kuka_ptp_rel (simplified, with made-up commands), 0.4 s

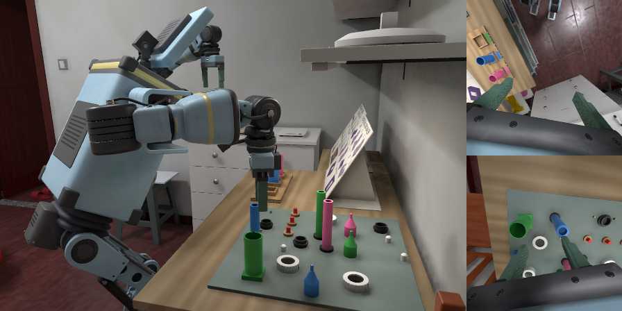R joints 113 139 -79 127 98 -92 24, 135 -584 171, 0 0 -100, 59 81 0, 61. L joints 145 24 -76 84 112 -115 68, 484 120 403, 0 0 -100, 0 100 0, 110. Torso joints 361. Base. Camera -384 -1179 476, 58 78 -24, 80 -60 -3

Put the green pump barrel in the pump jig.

R: PTP_REL {A1 1.99, A2 5.58, A3 -7.30, A4 -4.53, A5 -4.19, A6 3.52, A7 -10.64}
L: PTP_REL {A1 0.00, A2 -0.02, A3 0.00, A4 -0.07, A5 -0.02, A6 -0.02, A7 -0.05}
